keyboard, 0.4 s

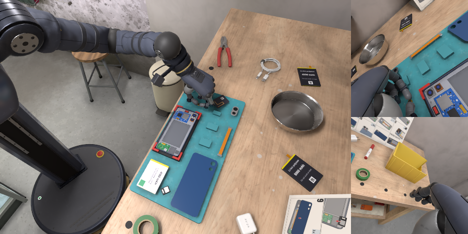R -369 336 111, 0 100 0, 66 0 -75, 96, tips 15 -12 123, 21 106 124, 4 106 125, -13 107 122, -28 104 102. L 44 588 436, 0 100 0, -90 0 43, 0, tips 18 -35 106, 19 -56 108, 6 -44 66, -10 -41 58, -21 -41 52. Base. Camera 616, -5 83 55, 100 6 0

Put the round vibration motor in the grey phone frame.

L> a34 r2 s78 ring 0 -3 -1
